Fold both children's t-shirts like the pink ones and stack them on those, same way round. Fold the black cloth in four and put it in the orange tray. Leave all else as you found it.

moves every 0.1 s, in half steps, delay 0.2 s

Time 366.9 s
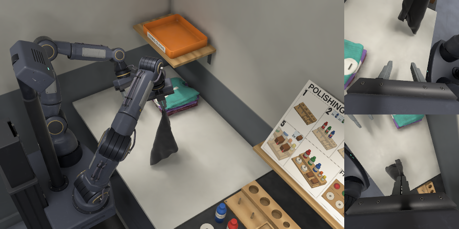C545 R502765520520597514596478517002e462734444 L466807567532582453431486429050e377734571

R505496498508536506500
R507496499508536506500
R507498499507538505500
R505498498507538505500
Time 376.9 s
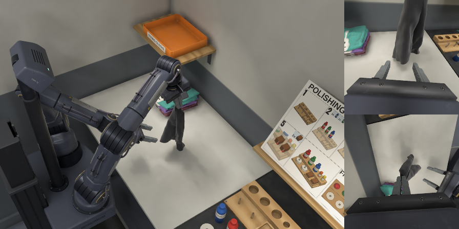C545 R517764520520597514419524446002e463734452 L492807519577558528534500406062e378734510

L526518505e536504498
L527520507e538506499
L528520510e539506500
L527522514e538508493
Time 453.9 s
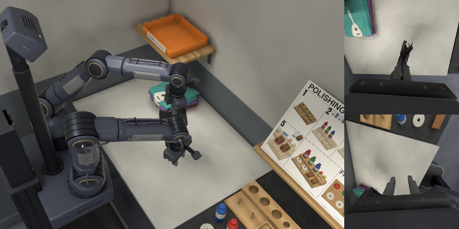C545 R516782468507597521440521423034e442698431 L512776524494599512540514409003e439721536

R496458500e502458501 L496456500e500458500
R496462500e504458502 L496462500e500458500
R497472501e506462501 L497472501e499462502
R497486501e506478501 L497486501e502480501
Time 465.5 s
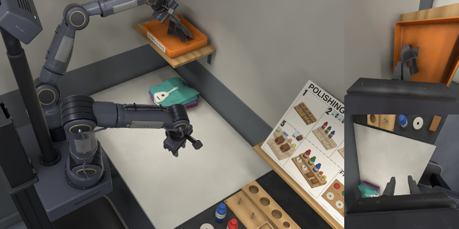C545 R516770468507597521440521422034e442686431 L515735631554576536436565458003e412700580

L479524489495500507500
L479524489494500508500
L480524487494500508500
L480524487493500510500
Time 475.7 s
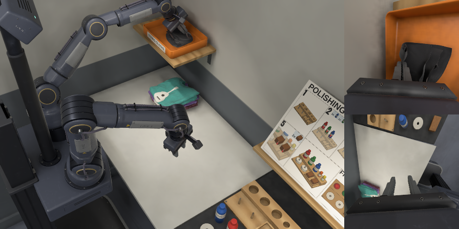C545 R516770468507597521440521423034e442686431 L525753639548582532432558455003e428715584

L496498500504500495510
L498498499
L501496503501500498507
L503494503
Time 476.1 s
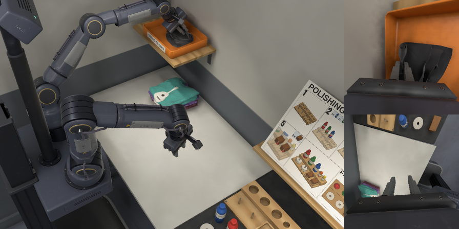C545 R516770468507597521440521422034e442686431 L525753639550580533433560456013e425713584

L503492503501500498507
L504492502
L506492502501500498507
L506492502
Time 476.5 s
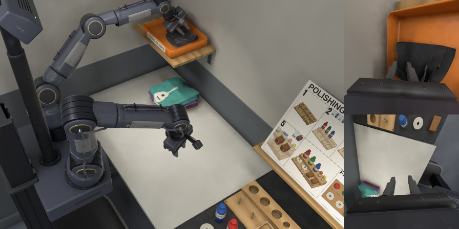C545 R516770468507597521440521422034e442686431 L526753639551579534434561456027e426713584

L501494503
hold
L497498501
hold
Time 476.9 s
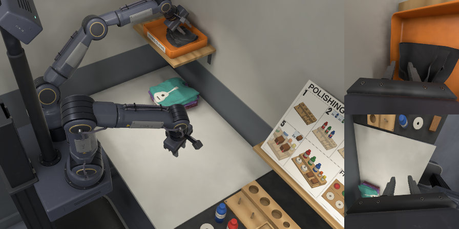C545 R516770468507597521440521422034e442686431 L528751640552579534434562457034e428715584

L496498498
L493492495
L490484493
L484476491499500502500
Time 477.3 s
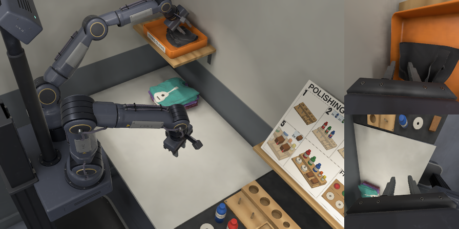C545 R516770468507597521440521423034e442686431 L528751640552579534434562457034e428715585

L479470489
L478468486
L476468485499500502500
L477472483496502505500
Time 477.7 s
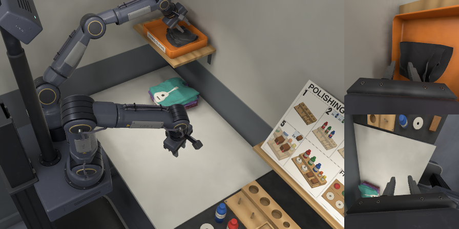C545 R516770468507597521440521422034e442686431 L525747639551579534434561456034e426712584

L479474484494502508500
L479474484494500508500
L478476480493500510500
L477476477493500510500
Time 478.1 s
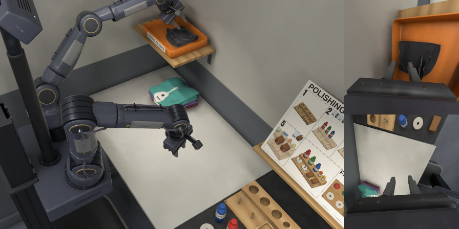C545 R516770468507597521440521422034e442686431 L521741635549581531432558456034e424709582

L478476475494500508500
L478476475494500508500
L476476474493500510500
L477478473493500510500
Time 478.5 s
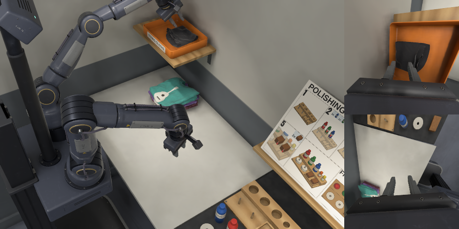C545 R516770468507597521440521422034e442686431 L517736631543586528428551453034e425709581

L477478473494500508500
L484488482
L492494492499500502500
hold
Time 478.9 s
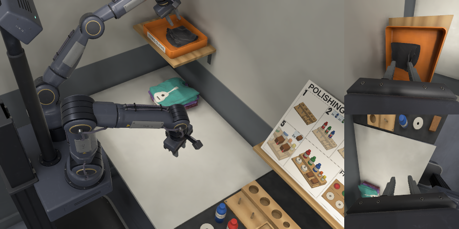C545 R516770468507597521440521422034e442686431 L513731625537590524425544451034e426709578

hold
L495504502494486498500
L491506505489472495500
L491506507488468493500
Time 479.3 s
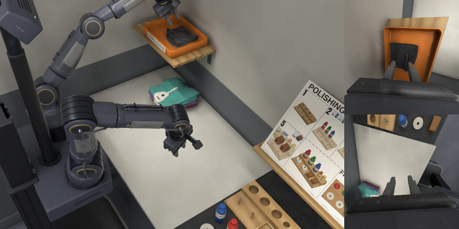C545 R516770468507597521440521422034e442686431 L512731624536590523424543451034e427709578

L493506506488468493500
L493506506488468493500
L493508506488468493500
L491506505488468493500
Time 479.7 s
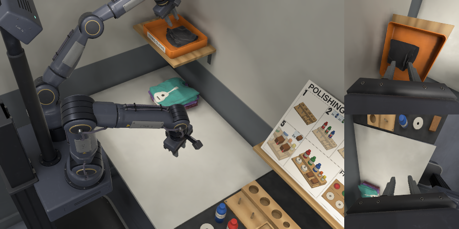C545 R516770468507597521440521422034e442686431 L511732626535591524441541430034e426709579

L491504505488468493500
L491506505488468493500
L493508506488468493500
L493506506488468493500
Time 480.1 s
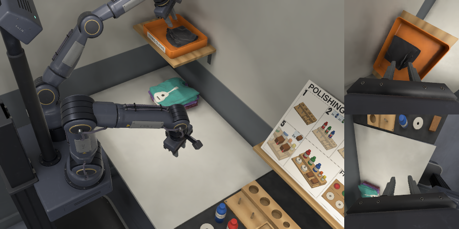C545 R516770468507597521440521423034e442686431 L510734627534591524459537417034e425708579

L491506505485468494500
L491506505485468494500
L492506508488468493497
L493506506488468493500
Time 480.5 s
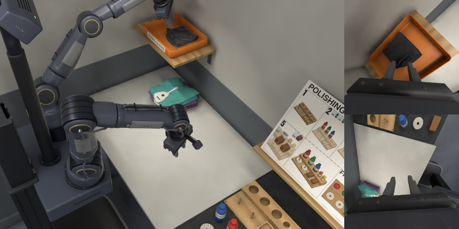C545 R516770468507597521440521423034e442686431 L509735628533591523482530406034e425708579

L491506505488468493500
L491506505488468493500
L491506505488468493500
L493506506488468493500
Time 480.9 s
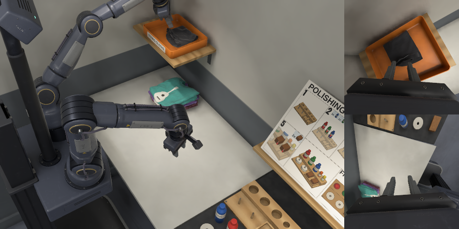C545 R516770468507597521440521422034e442686431 L508737630533592522507521403031e424708580

L493506506488468493500
L493506506488468493500
L491506505487470494500
L491506505487468494500
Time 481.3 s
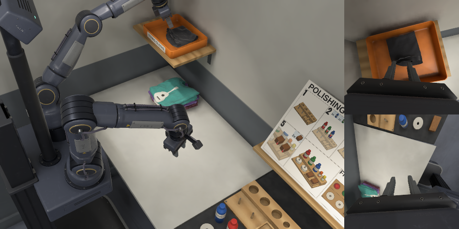C545 R516770468507597521440521422034e442686431 L507739631532592522534510407031e423708580

L491506505488470493500
L495502502493482495500
L496498500498494499500
hold
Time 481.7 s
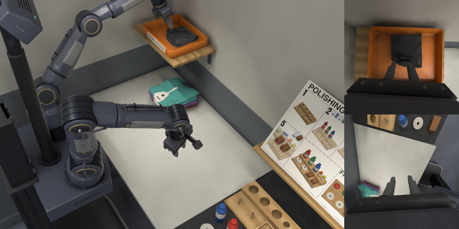C545 R516770468507597521440521422034e442686431 L506740632532593521553501415031e423708581

hold
L514500504501500498506
L529502508502500496512
L535508511502500494500
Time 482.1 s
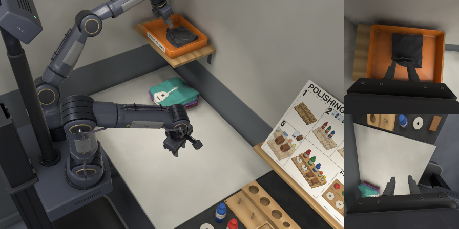C545 R516770468507597521440521422034e442686431 L506740632531593521555500416031e423708581

L533508510504500495518
L527506507504500495500
L524508506503500497507
L519510506502500496500
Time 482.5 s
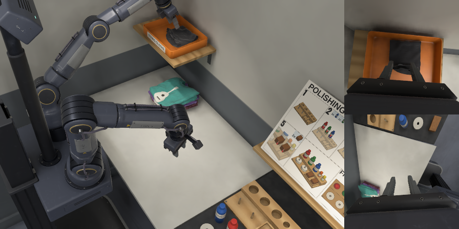C545 R516770468507597521440521422034e442686431 L514742635534591523555500417049e433718582

L515512505502500494506
L509510504502500494500
L503510499
L499516497
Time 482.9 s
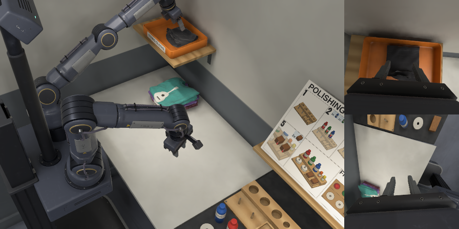C545 R517770468507597521440521422034e442686431 L518744636537590524555500416062e437724583

L496518498
L493520497499500502500
L491520496
L492520494499500502500
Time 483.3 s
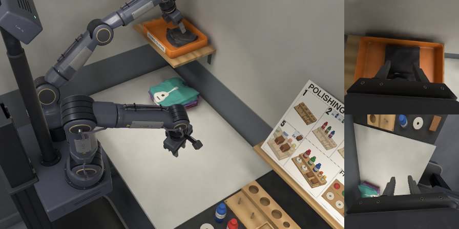C545 R516770468507597521440521423034e442686431 L519747636538589524555500416062e433718582

L490518493498500504500
L490516493
L487514494499500502500
L486512492497500501500
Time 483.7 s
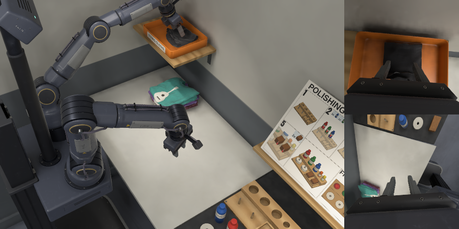C545 R516770468507597521440521422034e442686431 L517752635536590524555500417062e430716582

L484512491497500503500
L484510491
L484508491498500504500
L484504491
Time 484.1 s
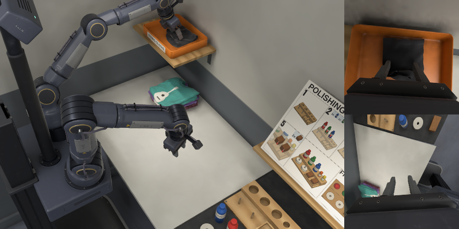C545 R516770468507597521440521422034e442686431 L515755634534591522555500417062e428713582

L486502492
L486500492
L486500492
L486500492499500502500
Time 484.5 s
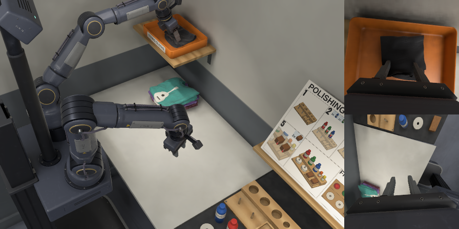C545 R516770468507597521440521422034e442686431 L513757632533592522555500417062e425710581

L488500493
L487500494
L487500494
hold
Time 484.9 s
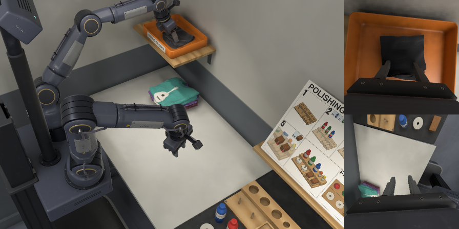C545 R516770468507597521440521422034e442686431 L510757630532592521555500416062e422707580

L494500498497500501500
hold
hold
hold
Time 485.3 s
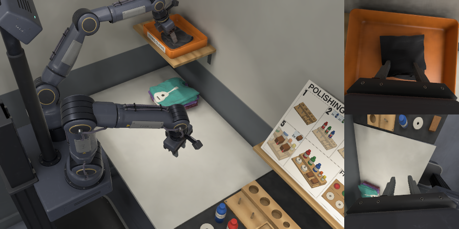C545 R516770468507597521440521423034e442686431 L509757630532592521555500416062e421706580

L496502498
L496504498
L496504498
L496504498
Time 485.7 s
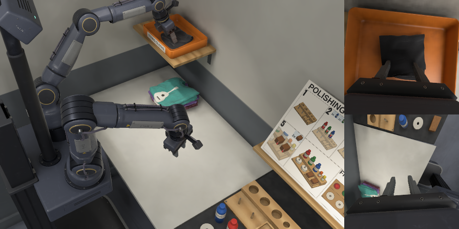C545 R516770468507597521440521422034e442686431 L509757630532593520555500416062e421706580

hold
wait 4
L498494499
L496486498
L496478498
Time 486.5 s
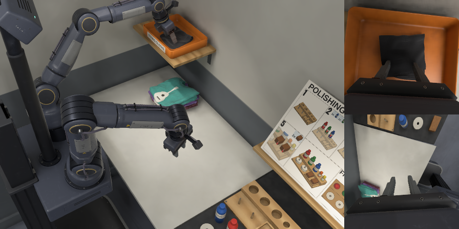C545 R516770468507597521440521422034e442686431 L509758630532593521555500416062e421706580

L496474498
L496474498
L496474498
L494474498
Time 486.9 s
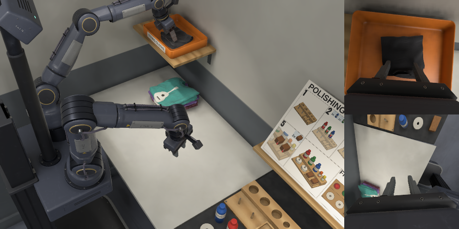C545 R516770468507597521440521422034e442686431 L508754629532593520555500417062e421706580

L493474495
L493472495499500502500
L493470497
L491470496499500502500
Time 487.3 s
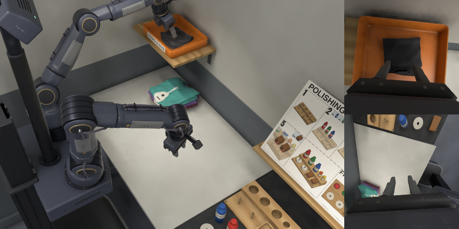C545 R516770468507597521440521422034e442686431 L508748629532593520555500416062e422706579

L489470495499500502500
L487468494498500504500
L490470493
L493480495
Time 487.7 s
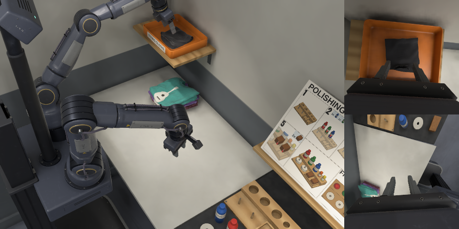C545 R516770468507597521440521422034e442686431 L507742628530593520555500417062e422706579

hold
hold
hold
R498498499500500500507 L484492491499500502506
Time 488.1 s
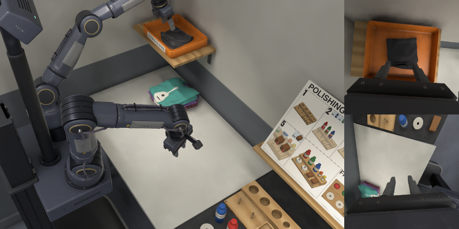C545 R516770468507597521440521422034e442686431 L506738627529594519555500416062e424707579

R498498499500500500514 L471484481499500502512
L465478474
R496498498500500500521 L464480471497500501511
L466484472
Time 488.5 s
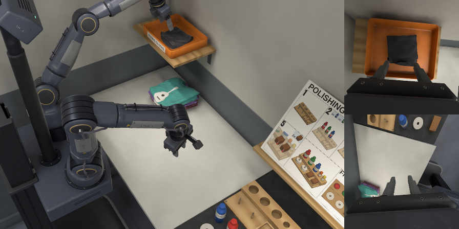C545 R516770468507597521440521422041e442686431 L502736625528594519555500417074e421704578

R497500501500500500507 L467486470499500502505
L466490468499500502500
R498498499500500500506 L464492467498500504504
L466496468497500503500
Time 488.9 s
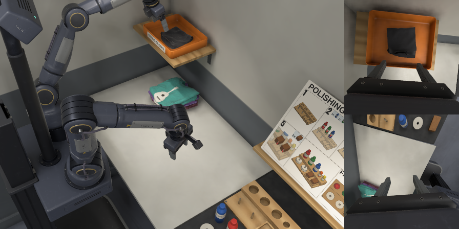C545 R516770468506597521440521422062e442686431 L496733619527595518555500417084e413698575

R498498499500500500507 L467498466497500503504
L467500460496500505500
R498498499501500498507 L466500457498500506503
L467502455498502506500
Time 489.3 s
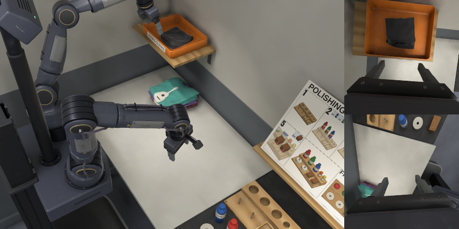C545 R516770468506598521440521422075e443686431 L489733612525595516555500417092e404693572

R498500499500500500507 L467502455496502505504
L469504452496500505500
R497498501500500500507 L470504450498500506503
L469506445498500506500
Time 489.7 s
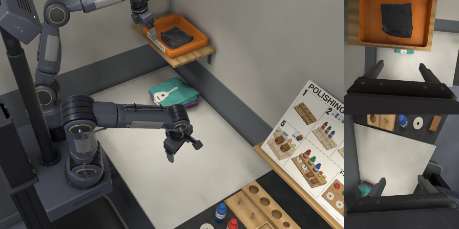C545 R516770468507597521440521422089e443686431 L482733602522597514555500416099e397689569

R496498498500500500507 L467508444496500505504
L468510443496500505500
R498498499500500500507 L471512442496500505503
L472514440
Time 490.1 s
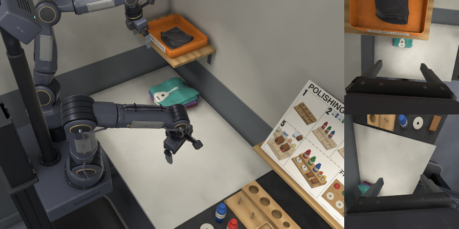C545 R516770468506597521440521422103e443686431 L476735591518598512555500416106e390687566

L471516442498500504500
L481510463498500504500
L492502488
hold
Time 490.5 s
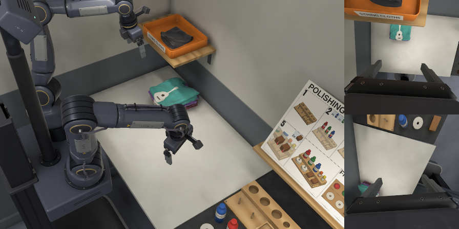C545 R516770468506597521440521422110e443686431 L471739579515598511555500416109e384685564

hold
hold
hold
hold
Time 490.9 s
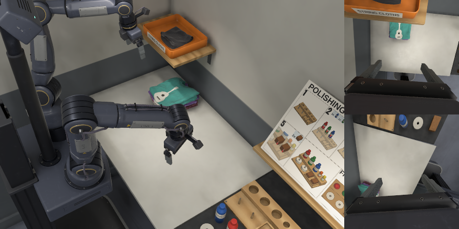C545 R516770468506597521440521422110e443686431 L471739578515598510555500416109e384685564

hold
hold
hold
hold
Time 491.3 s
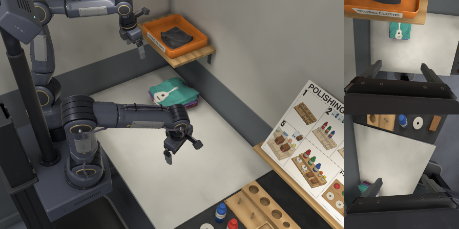C545 R516770468506597521440521422110e443686431 L471739578515598510555500416109e384685564

hold
hold
hold
hold
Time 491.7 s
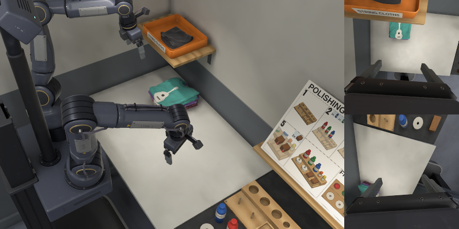C545 R516770468506597521440521422110e443686431 L471739578515598510555500416109e384685564

done
